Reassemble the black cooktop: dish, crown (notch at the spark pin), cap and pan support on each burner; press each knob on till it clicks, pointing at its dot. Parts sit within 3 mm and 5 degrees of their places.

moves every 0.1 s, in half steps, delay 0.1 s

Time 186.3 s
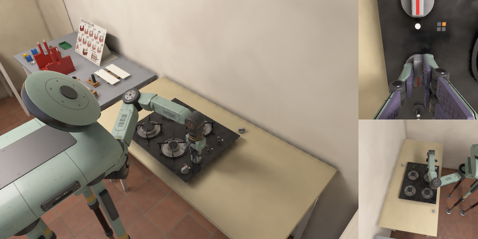C542 R498768480500600500432500573011e424712531

R500522500
R500526500
R501502502
hold
R500502500
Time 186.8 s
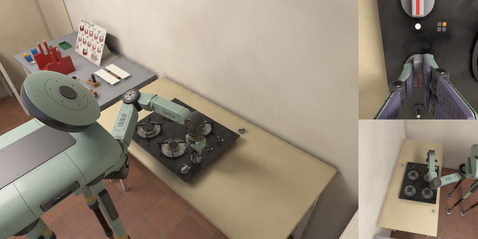C542 R498769480500600500432500573011e424713531

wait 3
R500500500
R500498500
hold
hold
R500498500500500500513
hold
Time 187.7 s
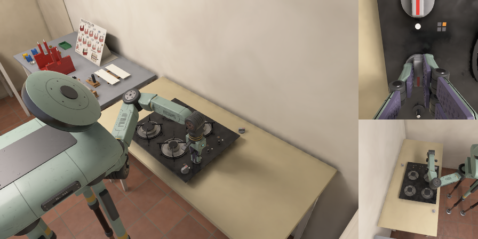C542 R498769480500600500432500573011e424712531

R500498500
hold
hold
hold
R500496500
R500490500
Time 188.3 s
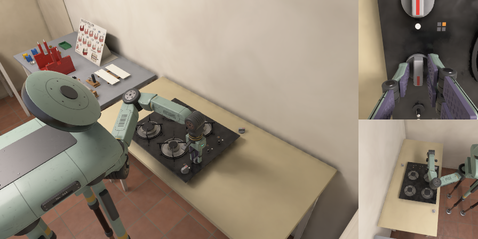C542 R498768480500600500432500573025e424712531

R500472500
R500446500
R500430500
R500426500
R500440500
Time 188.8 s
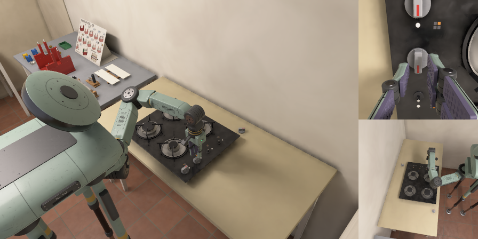C542 R498755480500600500432500573025e424706529

R500464500
R500484500
hold
R500500500
R500500500
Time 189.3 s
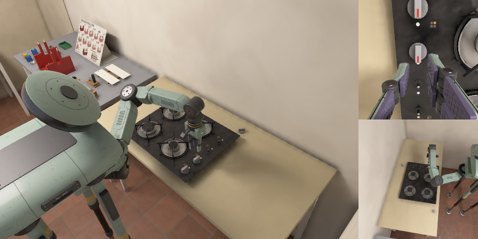C542 R498748480500600500432500573025e424704528

hold
B501498502
B502494507
B504487514
B507479521
B510473527
B512469532
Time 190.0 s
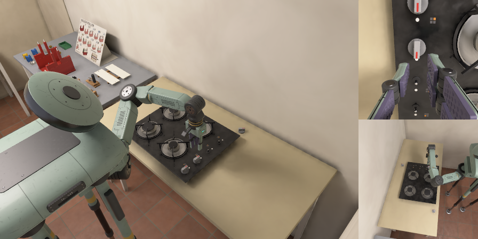C542 R501748483500600500428500570025e424704527

B513465537
B514462539
B514461540
B515460541
B514462540
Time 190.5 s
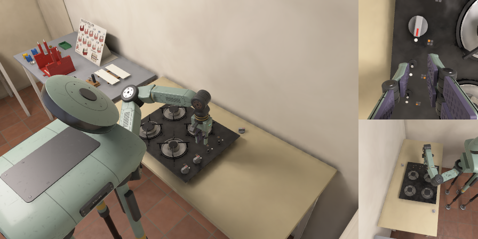C542 R508748492500600500419500559025e426704526

B513465537
B512469533
B510474527
B507479522
B505485515
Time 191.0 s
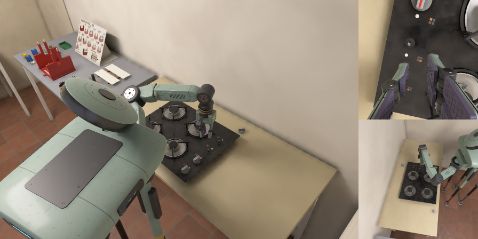C542 R513748502500600500412500548025e427704524

B503492508
hold
hold
hold
hold
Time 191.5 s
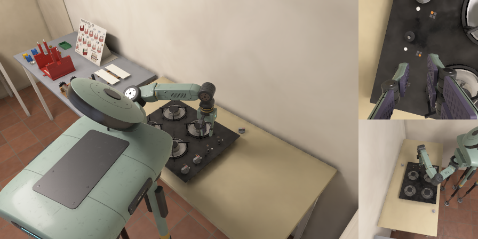C542 R513748504500600500411500546025e427704524

hold
R493500504500496500500
R481500508500492500500
R456500516500482500500
R431500527500468500500
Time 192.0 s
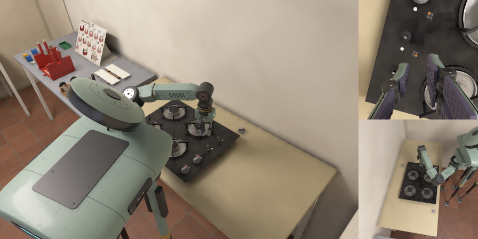C542 R509748505500600500408500540025e422704523

R410500536500458500500
R399500540500454500500
R395500542500452500500
R395500542498452501500
R394500542499452503500e405506439
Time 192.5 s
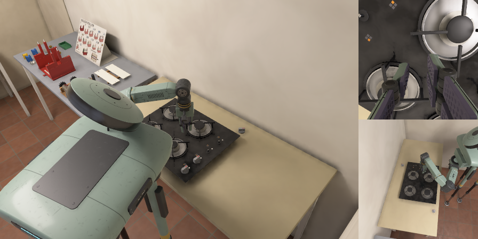C542 R482748516501600500400501498025e393707513

R393500545501450502500e413504433
R394500544501450502500e422506433
R394500542499452503500e430488422
R392500543499452503500e438470413
R394498542501450502500e447482421
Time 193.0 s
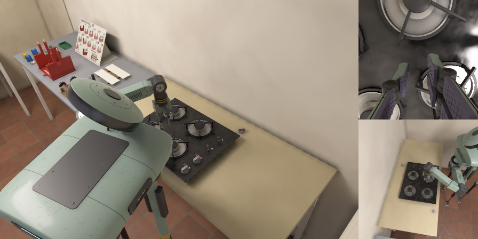C542 R453748529500600500412500453025e372705492

R396498543500450500500e455502436
R396502543500452500500e463506443
R395500542501452502500
R394500542501452502500
R394502542501452502500
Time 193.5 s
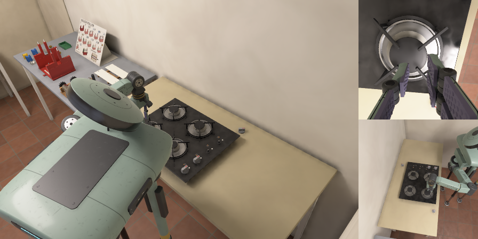C542 R424748540501600500442500419025e363706477

R394508542501450502500
R396522543501452502500
R398540542501452502500
R403558540501454502500
R413568537501460502500
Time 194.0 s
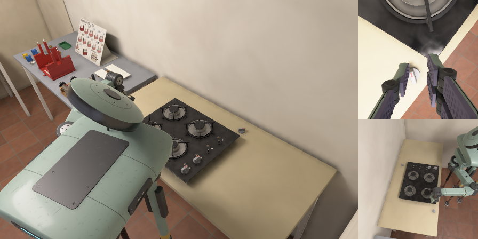C542 R396756552501600500484500401025e359710471

R430572530501468502500
R452566521501478502500
R479544511501490502500
R496524505
R503510501
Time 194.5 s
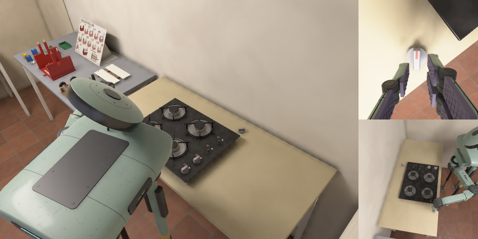C542 R384771557500600499502499400025e357717471

hold
hold
R501504502
R501510502
R499522503500504500500
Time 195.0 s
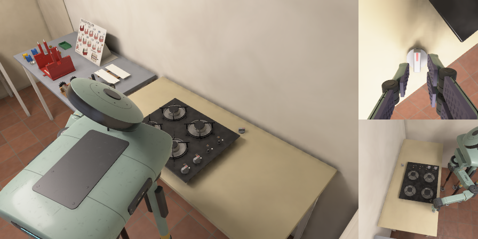C542 R385772557500600500502500400025e357718472

R499530503
R501536502500504500500
R503534501
R500524500
R500512500
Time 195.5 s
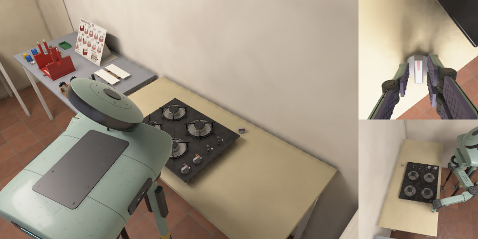C542 R385780557500600500499500400025e356722472

R500506500
R500502500
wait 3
R500500500500500500475
hold
hold
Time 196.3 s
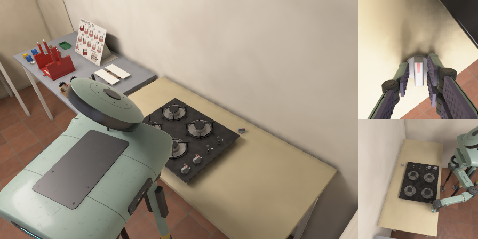C542 R385781557500600500499500400023e356722472

hold
hold
hold
hold
hold
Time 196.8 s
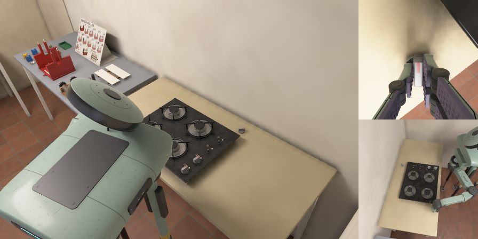C542 R385781557500600500499500400012e356722472

R500498500
R500490500
R500478500
R507456496500498500500
R518432491500496500500
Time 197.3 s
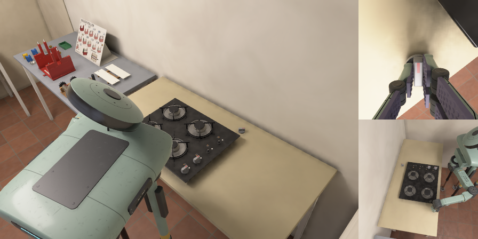C542 R385778557500600500499500400011e357720472

R538420482500494500500
R558420472500490500500
R574428465500488500500
R582440462500486500500
R590458457499484498500
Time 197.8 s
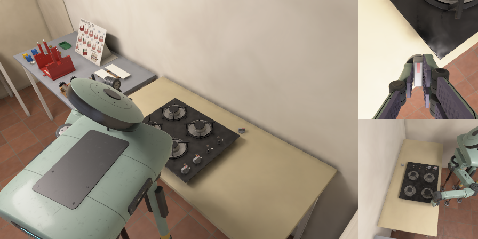C542 R399757550499600501508501400011e359708470

R594480455499484498500
R598492455499484498500
R600498454499484498500e519468515
R600500454499484498500e521472523
R602502453499482498500e516500539
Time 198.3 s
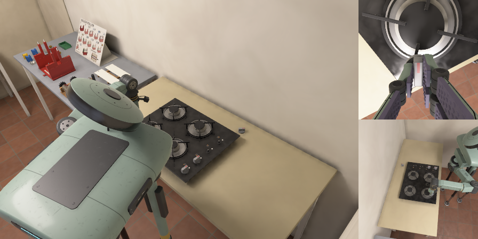C542 R425753538499600501523501403011e364699473

R602502453499482498500e521502548
R598502455499484498500e528502553
R603500450499484498500e534502561
R603502450499484498500e542508571
R598500455499484498500e549504571
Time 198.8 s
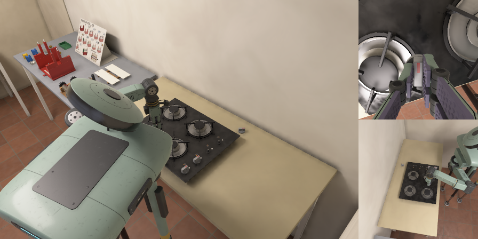C542 R452753524499600500538501407011e372700489

R600500454499482498500e560504575
R602500453500482500500e569498575
R601502451500484500500e578500574
R597500453501484497500e583500567
R600500454501482497500e594504566
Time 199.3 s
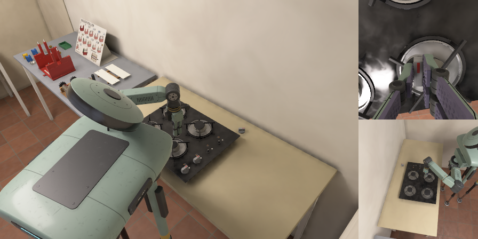C542 R479753511499600500552501415011e392699509

R602500453499482498500e604500560
R600502454499484498500e609508556
R595510457501484497500e607514548
R589522458501484497500e601504533
R566538470499488498500e575510522
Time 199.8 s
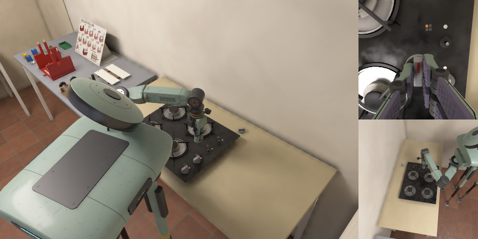C542 R506755499500600500565500424011e422700522

R543548479499494498500e554542526
R520538492e526544520
R506522499502498499500e506518508
R498508501
R498502501500500500500
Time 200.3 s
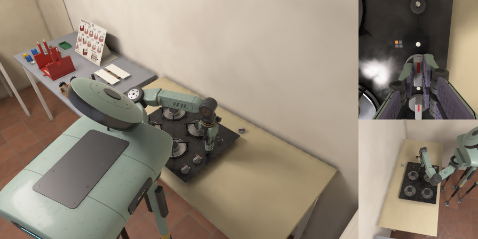C542 R514763495500600500569500427011e429706526

hold
R500500500
hold
R499504498500498500500
R499506498500496500500
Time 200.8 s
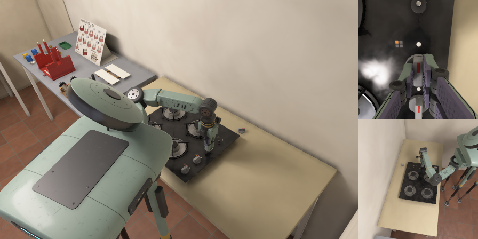C542 R514764495500600500569500428011e429707526

R499508498
R499510498
R500510500
R500510500
R500510500
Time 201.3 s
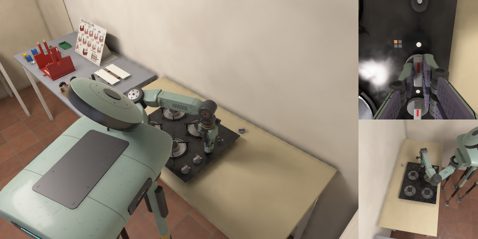C542 R514766494500600500570500428011e429707526

R500510500
R500510500
R500510500
R500510500
R500512500
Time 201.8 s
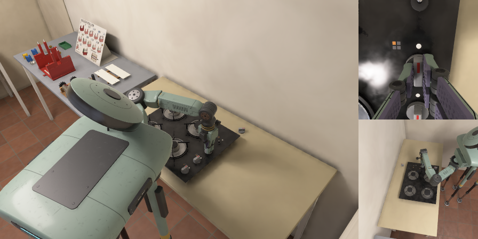C542 R514768494500600500570500428011e429708526

R500516500
R500520500
R500524500
R500528500
R501502502
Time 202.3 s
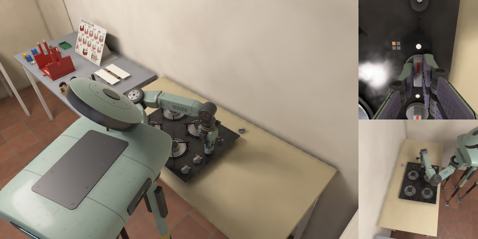C542 R514769494500600500570500429011e429708526

hold
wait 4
R500500500
R500498500
hold
hold
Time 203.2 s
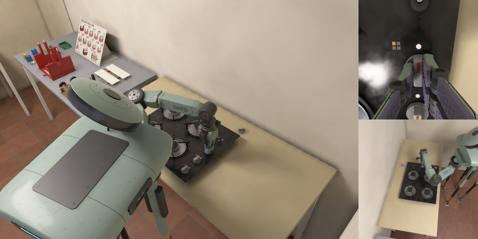C542 R514769494500600500570500428011e429708526

R500498500500500500513
hold
hold
hold
R500500500
hold
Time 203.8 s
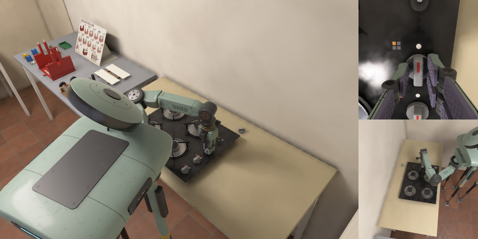C542 R514768494500600500570500428025e429708526

R500494500
R500484500
R501472502
R502458504500502500500
R514460513500508500500
